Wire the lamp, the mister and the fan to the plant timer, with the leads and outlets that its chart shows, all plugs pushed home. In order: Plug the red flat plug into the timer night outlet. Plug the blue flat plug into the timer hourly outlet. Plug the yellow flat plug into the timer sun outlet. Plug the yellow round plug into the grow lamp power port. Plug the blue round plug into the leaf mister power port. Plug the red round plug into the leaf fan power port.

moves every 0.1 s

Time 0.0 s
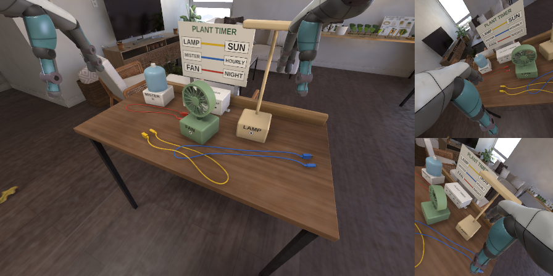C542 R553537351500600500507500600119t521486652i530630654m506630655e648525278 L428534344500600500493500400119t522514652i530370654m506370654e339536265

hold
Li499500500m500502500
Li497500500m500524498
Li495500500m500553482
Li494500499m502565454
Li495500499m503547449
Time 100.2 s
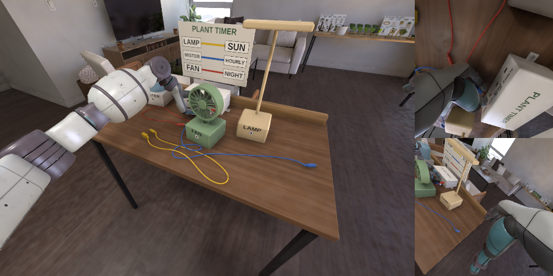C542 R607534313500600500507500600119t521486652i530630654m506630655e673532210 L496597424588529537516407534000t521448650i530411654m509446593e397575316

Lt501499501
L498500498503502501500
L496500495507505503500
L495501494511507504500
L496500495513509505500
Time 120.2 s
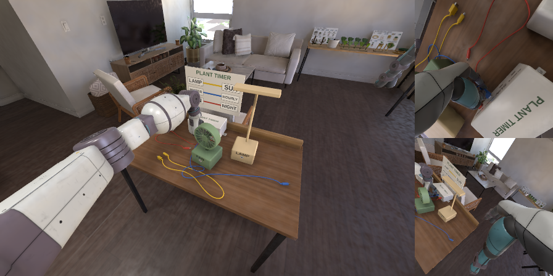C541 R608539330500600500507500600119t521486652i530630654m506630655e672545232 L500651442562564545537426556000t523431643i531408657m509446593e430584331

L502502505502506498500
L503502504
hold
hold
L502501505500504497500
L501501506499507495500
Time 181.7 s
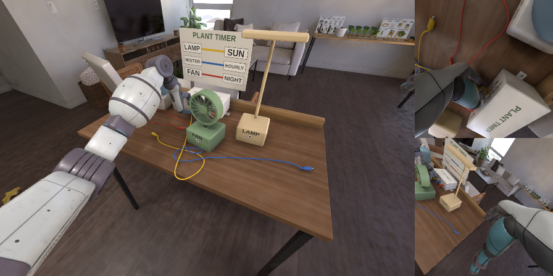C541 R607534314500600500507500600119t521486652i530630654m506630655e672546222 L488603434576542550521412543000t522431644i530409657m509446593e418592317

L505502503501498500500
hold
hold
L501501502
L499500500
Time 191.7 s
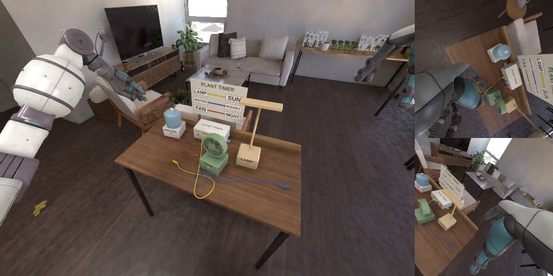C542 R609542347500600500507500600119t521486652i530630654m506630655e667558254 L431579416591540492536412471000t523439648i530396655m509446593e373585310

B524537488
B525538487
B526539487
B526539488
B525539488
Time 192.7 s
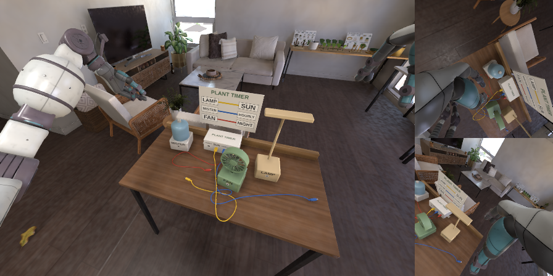C542 R609542347500600500507500600119t521486652i530630654m506630655e668558254 L432579416591540492536411471000t523439648i530396655m509446593e373584310

B514523492
B512519494
B510515495
B507510497
hold
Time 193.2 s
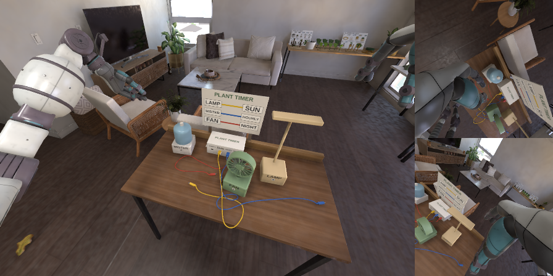C542 R609542347500600500507500600119t521486652i530630654m506630655e668558254 L432579416591540492536411471000t523439648i530396655m509446593e374584310

hold
R502500498500500500500
R502499498
hold
hold
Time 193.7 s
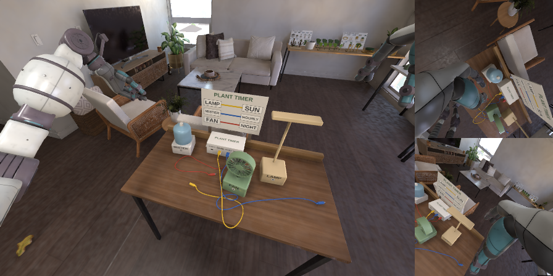C541 R609542347500600500507500600119t521486652i530630654m506630655e667558254 L431579416591540492536412471000t523439648i530396655m509446593e373585311

hold
hold
hold
hold
hold
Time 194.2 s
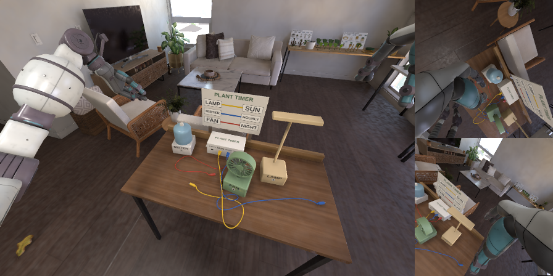C542 R609542347500600500507500600119t521486652i530630654m506630655e667558254 L431579416591540492536412471000t523439648i530396655m509446593e373584310

hold
Lt500509503i499495501
Lt498532508i496487501
Lt499553507i494480499
Lt499562500i493482497
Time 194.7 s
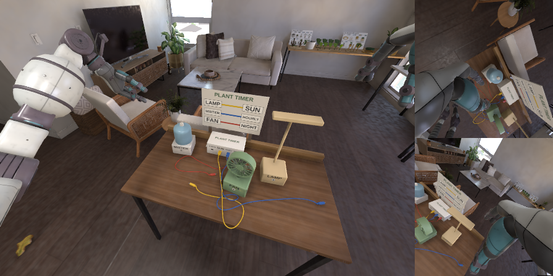C542 R609542347500600500507500600119t521486652i530630654m506630655e667558254 L432579416591540492536412471034t521469656i526382655m509446593e373584310

Lt501545496i496488497
Lt500524496
hold
hold
hold
Ri498500500m500490500
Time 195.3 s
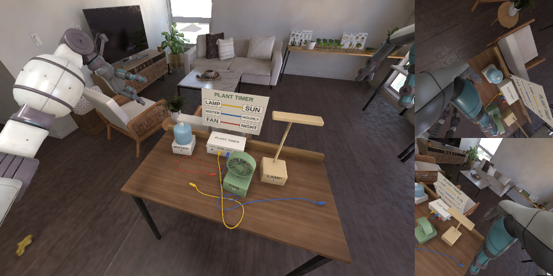C542 R609542347500600500507500600119t521486652i530630654m506630655e667558254 L432579416591540492536412471085t521513652i522370652m509446593e373584310

Ri496500500m500463493
Ri493500499m501436468
Ri494500499m502441450
Rm503467450
Rm502489471
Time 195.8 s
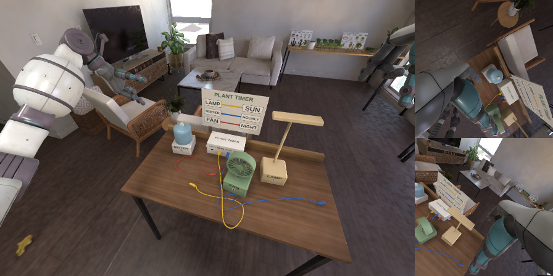C542 R609542347500600500507500600087t521486652i522629653m508557605e667558254 L432579416591540492536412471085t521513652i522370652m509446593e373584310

hold
Rm500499497
R497501501t500501500i499491502 Lt500494501i499509502
R480508509t500505501i499488502m500500499 Lt500491501i499513502
R461516517t500508501i500486501e488506531 Lt500489501i500514502
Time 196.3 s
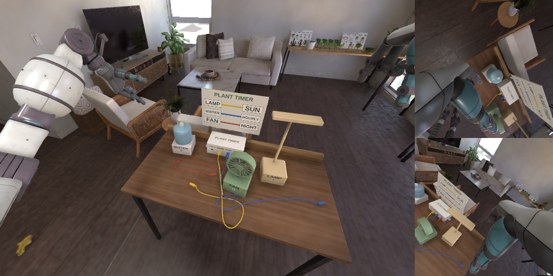C541 R606543348500600500507500600079t521488652i521621654m508554593e666559257 L431578416591540492536412471075t522508653i521379654m509446593e373584311

R450521521503501500500t500510501i500489500e487504532 Lt500489500i500511500
R448521521506501500500t500510500i500490500e487507528 Lt500489500i500510500
R450523517511502500500t500510500i500490498 Lt500489500i500510498
R451523515516504500500t500510500i501489493 Lt500491499i500510493
R452525513517504501500t500510500i502490487 Lt500490494i501510487
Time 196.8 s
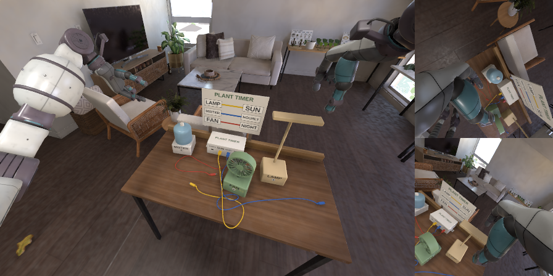C542 R581554359501599514511486598053t522504653i522602652m509554593e659565272 L432579416591540492536412471048t522490653i522398652m509446593e373584310

R451527514515504501500t500510497i503491484 Lt502489486i503509484
R451528515512504501500t501511490i502492489 Lt502489482i503509488
R451529516510504502500t502511483i501491494 Li502509494
R452530515508504502500t502509484i501491499e470527531 Lt500494493i501509498
R453531513507504502500t501508490i501494500e468526531 Lt500492498i501507500
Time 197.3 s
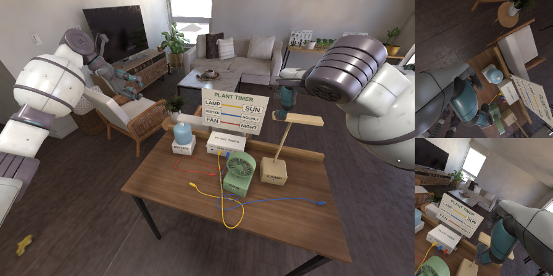C542 R556569367500594533519467593027t524523637i525586635m509554593e646580287 L432579416591540492536412471025t524475634i525414635m509446593e373584310

R454532511506504501500t500509496i501495500e465527529 Lt500491499i500505500
R455534510504504502500t500509499i501495500e463529525 Lt500493500i500505500
R456536510503504502500e463528522 Lt500493500
R457540508501504502500t500502500i500498500e463528519 Lt501500499i501504499m500500499
R459541507500504502500t500501500e464527516 Lt500503500i500501500m499500500
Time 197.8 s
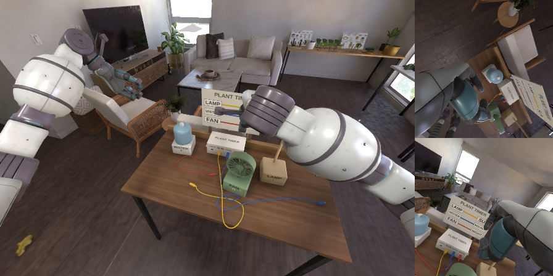C542 R532587373500592539527462589013t524533634i526579636m509554593e627594300 L432579416591540492536412471011t524465633i526421635m509446593e373585310

R461540505500504502500t500502500e465526512 Lt500501500m500500501
R463543503499504502500t500500499e466527508 Lt500497501i500499501m500500501
R464545501498504502500t500503499i500497499m500500499e467527506 Lt500498500i500501500
R466546500497504502500t500501500i500500499m500501500e466533500 Lt501493497i501507497m500500497
R468548498496504502500t500501500i500499500m500501500 Lt500498500i500499500m500500499
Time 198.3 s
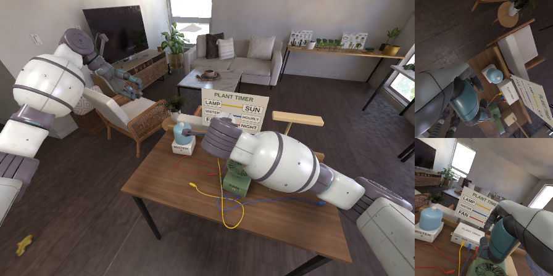C542 R513610375500593537535466587010t524536633i526578635m509554592e608609304 L432579416591540492536412471008t524463633i526423634m508446592e373584310

R471550496495504502500t500504499i500497499m500500498
R473549496495504502500t501507497i501493497m500499496 Lm500500502
R475550494495504502500t500501500i500502500m500499501e476524492 Lm500500501
R476552493494504502500m500500502e478522491
R479552493494504502500i499505502e479521489
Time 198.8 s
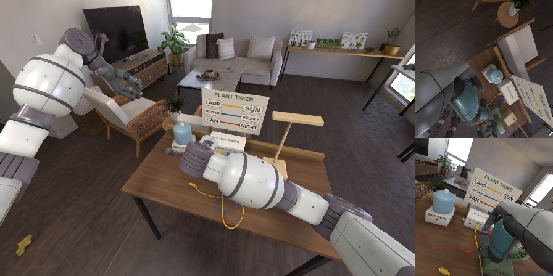C542 R499636371499596527543476587007t524539632i526578634m509554592e594623300 L432579416591540492536412471009t524463634i526420635m508446593e373584310

R481553492493504502500e480522487
R483554491493504502500e481521486
R485554491493505502500e482520486
R487550492494504502500e483517487
R489547493494504501500e485515487
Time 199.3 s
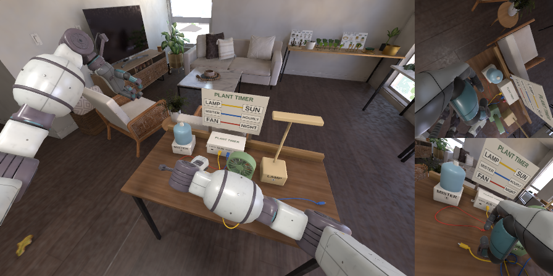C542 R490664367497599515550488586009t524537633i526579635m509554593e584633293 L432579416591540492536412471009t524463634i526420635m508446593e373584310

R492539495495503501500e488512490
R495529496496502501500
R498516498
R499505499
R500499500500500500500
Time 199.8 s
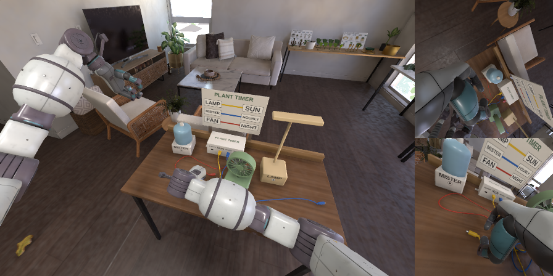C542 R488677365497600509553494585009t524537633i526579635m509554593e580637289 L432579416591540492536412471009t524463634i526420635m508446593e373584310

hold
hold
hold
hold
L501500500
hold
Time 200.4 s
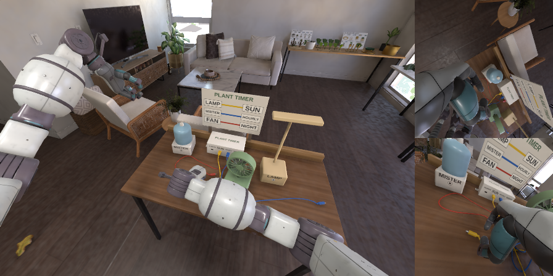C542 R488677365497600509553494585009t524537633i526579635m509554593e580637289 L432579416591540492536412471009t524463634i526420635m508446593e373585310

hold
hold
R498506505
R496512510
R496517510500501500500
R498518508
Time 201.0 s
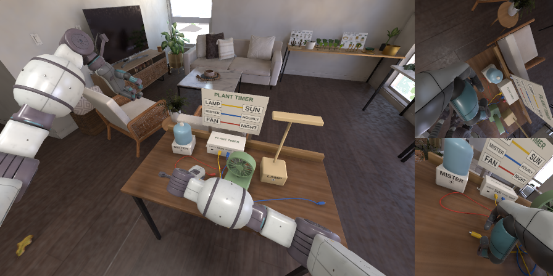C542 R486681368497600509553494584009t524537633i526579635m509554593e577638290 L432579416591540492536412471009t524463634i526420635m508446593e373585310

R499519505
R499518504e498501499
R499515502
R500510501
Rt500499501
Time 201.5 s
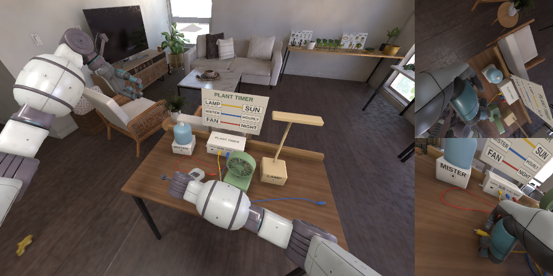C542 R486688370497600509554494584008t524538632i526579635m509554593e576639289 L432579416591540492536412471009t524463634i526420635m508446593e373585311

hold
Rt500498503
hold
Rt500499503i500499501
Rt500503502i500496501
